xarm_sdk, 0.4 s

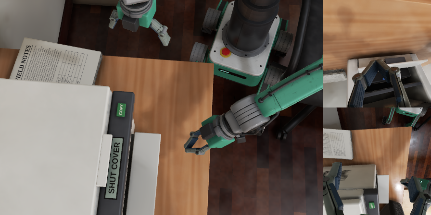R 488 -247 331, 0 0 -100, 0 100 0, 116. L 654 -49 105, 41 -52 -75, 82 58 4, 0. Camera 951 -14 1233, -32 -12 -94, -35 94 0
right.set_servo_cartesian([487.7, -246.9, 331.0, 179.9, 0.0, -180.0])
right.set_gripper_position(850)
left.set_servo_cartesian([654.1, -48.9, 104.8, 177.0, 41.4, 123.3])
left.set_gripper_position(0)

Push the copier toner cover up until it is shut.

right.set_servo_cartesian([487.6, -246.8, 331.0, 180.0, 0.0, -180.0])
left.set_servo_cartesian([672.9, -81.5, 59.0, 168.7, 48.7, 106.7])
left.set_gripper_position(1)
